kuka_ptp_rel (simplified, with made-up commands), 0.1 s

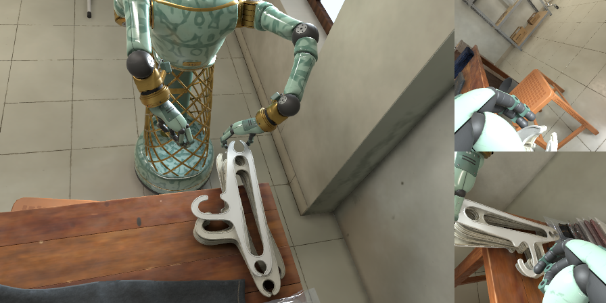R joints 147 -2 -2 83 40 -40 -63, 489 -111 159, 0 0 -100, 79 62 0, 30, tips 13 10 91, 13 69 91, 5 37 63. L joints 113 24 46 70 -16 -57 -83, 443 83 55, 0 0 -100, 7 100 0, 55, tips 13 -5 105, 18 -73 105, 4 -73 105. Torso joints 540. Camera 995 -214 847, -53 26 -80, 22 96 17

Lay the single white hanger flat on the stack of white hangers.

R: GRIP(30.5)
L: GRIP(48.6)
L: SET_thumb({thumb_x 0.0, thumb_y -6.1, thumb_z 0.0})
L: SET_index({index_x 0.0, index_y 3.5, index_z -0.2})
L: SET_middle({middle_x 0.0, middle_y 2.0, middle_z 0.0})
